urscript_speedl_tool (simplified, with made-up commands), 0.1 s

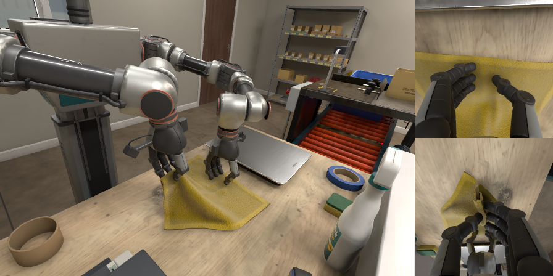R -58 328 427, 12 98 13, -75 0 67, 4, tips 0 -11 145, 23 8 147, 0 11 147, -23 7 147. L 80 425 550, 0 100 0, 67 0 -74, 29, tips 0 24 145, 23 -23 146, 0 -23 147, -23 -23 146. Camera 445, 4 46 89, 100 -8 0

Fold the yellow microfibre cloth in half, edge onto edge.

right: speedl(in_tool([0.000, 0.000, 0.000, 0.00, 0.00, 0.00]), a=5)
right: rq_move(255)
right: set_thumb([0.000, 0.000, 0.000])
right: set_index([0.000, 0.000, 0.000])
right: set_middle([0.000, 0.000, 0.000])
right: set_ring([0.000, 0.000, 0.000])
left: speedl(in_tool([0.000, 0.000, 0.000, 0.00, 0.00, 0.00]), a=5)
left: rq_move(195)
left: set_thumb([0.000, -0.011, -0.001])
left: set_index([0.000, 0.000, 0.000])
left: set_middle([0.000, 0.024, -0.003])
left: set_ring([0.000, 0.011, -0.001])
